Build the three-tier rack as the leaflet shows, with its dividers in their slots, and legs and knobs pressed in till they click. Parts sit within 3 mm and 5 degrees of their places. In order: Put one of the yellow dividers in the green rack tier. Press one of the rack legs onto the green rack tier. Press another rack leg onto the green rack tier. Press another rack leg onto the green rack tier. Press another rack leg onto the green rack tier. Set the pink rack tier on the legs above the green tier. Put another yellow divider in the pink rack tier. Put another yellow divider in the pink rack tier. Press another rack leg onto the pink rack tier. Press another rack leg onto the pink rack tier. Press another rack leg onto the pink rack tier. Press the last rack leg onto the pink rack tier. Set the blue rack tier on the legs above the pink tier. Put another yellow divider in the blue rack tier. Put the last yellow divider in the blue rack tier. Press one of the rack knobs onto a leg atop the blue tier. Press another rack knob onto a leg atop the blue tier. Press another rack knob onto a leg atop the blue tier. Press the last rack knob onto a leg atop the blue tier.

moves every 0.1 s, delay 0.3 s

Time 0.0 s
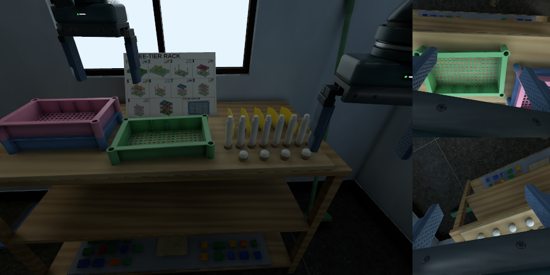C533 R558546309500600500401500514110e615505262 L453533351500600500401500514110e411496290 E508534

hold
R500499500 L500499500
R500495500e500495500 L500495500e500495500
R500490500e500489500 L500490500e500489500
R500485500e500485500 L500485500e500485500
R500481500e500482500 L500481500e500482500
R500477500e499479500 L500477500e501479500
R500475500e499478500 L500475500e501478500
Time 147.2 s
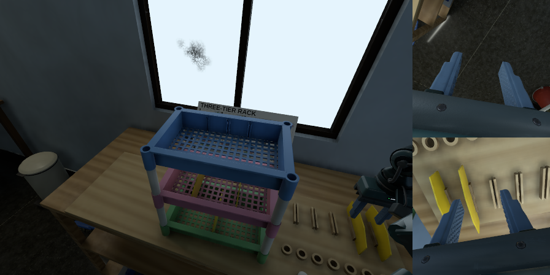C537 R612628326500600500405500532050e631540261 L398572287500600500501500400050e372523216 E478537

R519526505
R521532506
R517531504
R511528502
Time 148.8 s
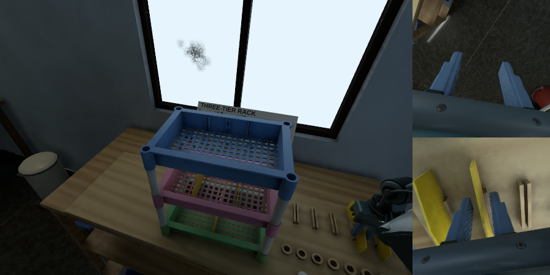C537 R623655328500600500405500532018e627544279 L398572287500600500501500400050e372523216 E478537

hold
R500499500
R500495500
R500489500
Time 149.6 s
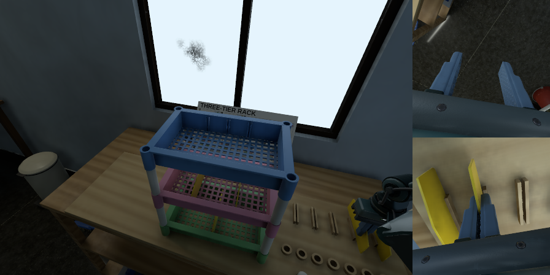C537 R623651328500600500405500532002e628543275 L398572287500600500501500400050e372523216 E478537

R477460507
R470457508
R468456509500499500500
R468457509
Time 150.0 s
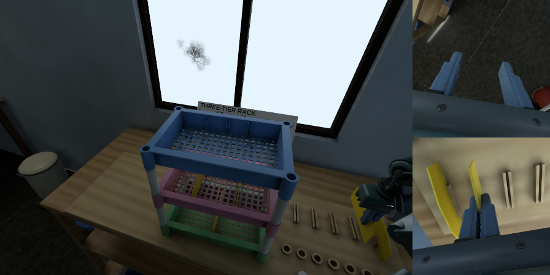C537 R617635330500600500405500532002e630542267 L398572287500600500501500400050e372523216 E478537

R468457509
R467457509
R467458508
R467457507
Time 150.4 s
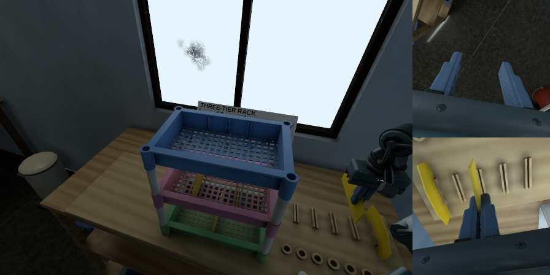C537 R603615334500600500405500531002e630541267 L398572287500600500501500400050e372523216 E478537

R468457506500499500500
R467457506
R467457506
R467456506
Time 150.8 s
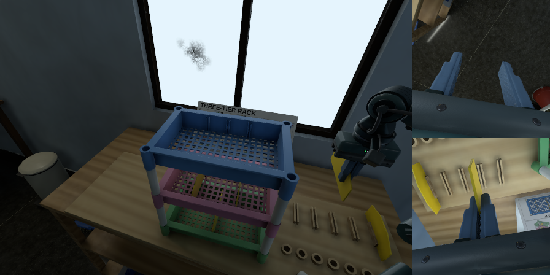C537 R589596337500600501405500531002e628542274 L398572287500600500501500400050e372523216 E478537

R467457506
R466458506499499500500
R463461506e478491537
R460466505e475486536
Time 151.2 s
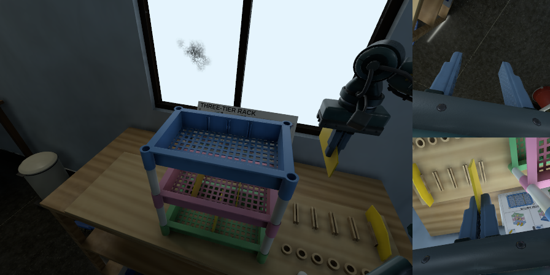C537 R574576340500600500405500531002e623542288 L398572287500600500501500400050e372523216 E478537

R455473505
R450480505500499500500
R447488504e466484532
R446492503e466478526
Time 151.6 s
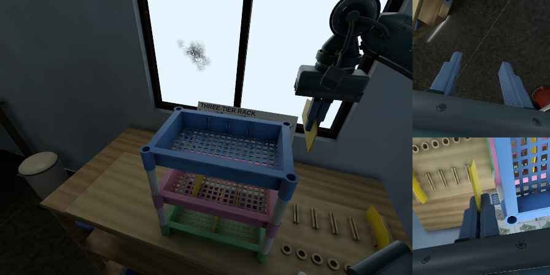C537 R553560343500600500404500530002e612537304 L398572287500600500501500400050e372523216 E478537

R446494502e466474521
R446494501501499501500e462474519
R446493501e459479518
R446493500e456485517
